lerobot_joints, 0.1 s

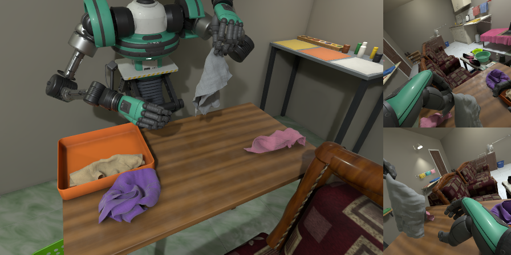R joints 16 40 -9 115 83 -41 28, 524 -116 161, 6 90 -43, 99 1 16, 43, tips 15 18 124, 21 76 126, 4 76 125, -12 77 122, -28 79 109. L joints 75 24 -33 111 45 -97 47, 555 52 343, 15 -28 -95, -97 13 -20, 0, tips 15 -42 123, 21 -56 126, 4 -56 124, -13 -51 122, -28 -53 109. Torso joints 199. Base. Camera 1140 -333 541, -73 38 -56, 46 89 1
{"right_j1.pos": 15.7, "right_j2.pos": 40.2, "right_j3.pos": -8.6, "right_j4.pos": 114.8, "right_j5.pos": 82.5, "right_j6.pos": -41.1, "right_j7.pos": 28.5, "right_grip.pos": 45, "right_thumb_x.pos": 15.1, "right_thumb_y.pos": 17.6, "right_thumb_z.pos": 124.4, "right_index_x.pos": 20.9, "right_index_y.pos": 75.8, "right_index_z.pos": 125.6, "right_middle_x.pos": 4.2, "right_middle_y.pos": 76.1, "right_middle_z.pos": 125.4, "right_ring_x.pos": -12.5, "right_ring_y.pos": 76.5, "right_ring_z.pos": 121.8, "right_little_x.pos": -27.5, "right_little_y.pos": 78.5, "right_little_z.pos": 109.0, "left_j1.pos": 74.8, "left_j2.pos": 24.3, "left_j3.pos": -32.6, "left_j4.pos": 110.5, "left_j5.pos": 44.6, "left_j6.pos": -97.5, "left_j7.pos": 46.9, "left_grip.pos": 0, "left_thumb_x.pos": 15.1, "left_thumb_y.pos": -42.3, "left_thumb_z.pos": 122.7, "left_index_x.pos": 21.0, "left_index_y.pos": -56.4, "left_index_z.pos": 125.6, "left_middle_x.pos": 3.9, "left_middle_y.pos": -56.5, "left_middle_z.pos": 124.4, "left_ring_x.pos": -12.8, "left_ring_y.pos": -51.2, "left_ring_z.pos": 121.7, "left_little_x.pos": -28.1, "left_little_y.pos": -53.2, "left_little_z.pos": 109.1, "t1.pos": 199.0, "forward.pos": 0.0, "left.pos": 0.0, "turn_left.pos": 0.0}

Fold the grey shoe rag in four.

{"right_j1.pos": 16.1, "right_j2.pos": 37.8, "right_j3.pos": -8.8, "right_j4.pos": 112.9, "right_j5.pos": 87.4, "right_j6.pos": -41.5, "right_j7.pos": 25.9, "right_grip.pos": 43, "right_thumb_x.pos": 15.1, "right_thumb_y.pos": 20.3, "right_thumb_z.pos": 124.4, "right_index_x.pos": 20.9, "right_index_y.pos": 74.0, "right_index_z.pos": 125.6, "right_middle_x.pos": 4.2, "right_middle_y.pos": 75.2, "right_middle_z.pos": 125.4, "right_ring_x.pos": -12.5, "right_ring_y.pos": 76.0, "right_ring_z.pos": 121.8, "right_little_x.pos": -27.5, "right_little_y.pos": 78.1, "right_little_z.pos": 109.0, "left_j1.pos": 76.0, "left_j2.pos": 23.7, "left_j3.pos": -30.9, "left_j4.pos": 107.4, "left_j5.pos": 49.3, "left_j6.pos": -95.4, "left_j7.pos": 40.5, "left_grip.pos": 0, "left_thumb_x.pos": 16.3, "left_thumb_y.pos": -50.4, "left_thumb_z.pos": 119.7, "left_index_x.pos": 20.4, "left_index_y.pos": -49.4, "left_index_z.pos": 123.3, "left_middle_x.pos": 4.1, "left_middle_y.pos": -54.2, "left_middle_z.pos": 123.5, "left_ring_x.pos": -12.8, "left_ring_y.pos": -51.1, "left_ring_z.pos": 121.7, "left_little_x.pos": -28.0, "left_little_y.pos": -53.1, "left_little_z.pos": 109.1, "t1.pos": 199.0, "forward.pos": 0.0, "left.pos": 0.0, "turn_left.pos": 0.0}
